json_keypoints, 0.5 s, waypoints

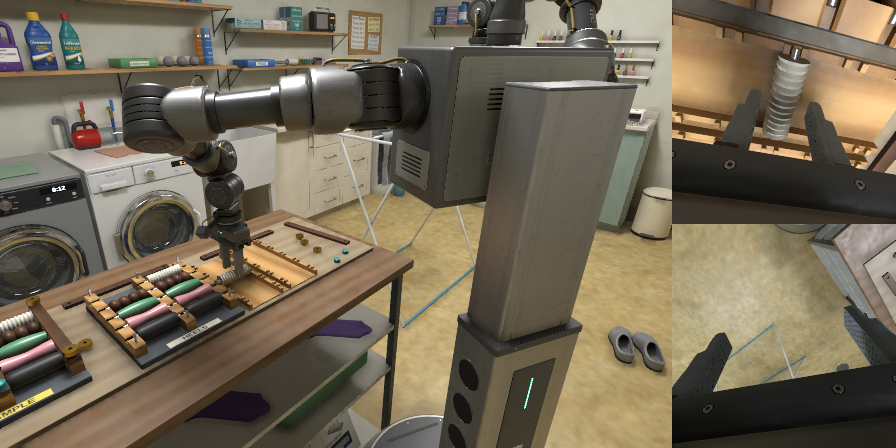R 339 -187 453, 0 0 -100, 0 100 0, 110. L 346 497 56, 0 0 -100, 89 46 1, 44. Base. Camera -610 589 582, 85 -34 -40, -36 -93 1
{"right": {"points": [338.6, -187.5, 572.8, 338.8, -252.3, 452.6, 338.8, -122.3, 452.9]}, "left": {"points": [345.1, 496.8, 176.4, 374.0, 511.7, 56.6, 317.3, 482.6, 56.2]}, "base": [0.0, 0.0, 0.000]}

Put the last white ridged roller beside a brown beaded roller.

{"right": {"points": [339.0, -187.8, 572.8, 339.3, -252.4, 452.6, 339.3, -122.4, 453.0]}, "left": {"points": [345.3, 496.0, 158.8, 373.9, 511.6, 38.9, 317.1, 482.6, 38.6]}}
